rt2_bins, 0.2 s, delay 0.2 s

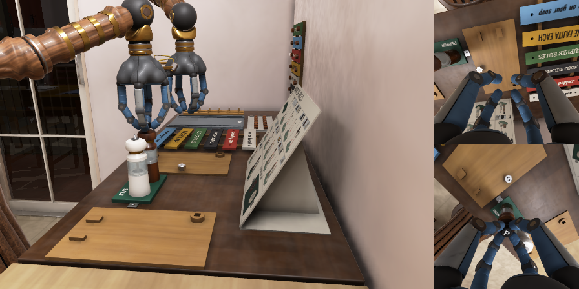R 565 46 180, 0 0 -100, 15 -99 0, 20, tips 0 -20 179, 20 0 179, -1 20 179, -20 0 179. L 638 255 185, 0 0 -100, -58 82 0, 35, tips 0 27 179, 27 0 179, 0 -28 179, -27 0 179. Base. Camera 863 -802 390, -11 95 -30, 99 11 -1

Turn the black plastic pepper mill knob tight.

0 129 129 129 129 127 204 220 128 126 128 130 128 128 128 130 128 126 128 128 128 128 128 128 128 128 209 128 128 128 128 128 128 128 128 128 128 128 128 128 128 128
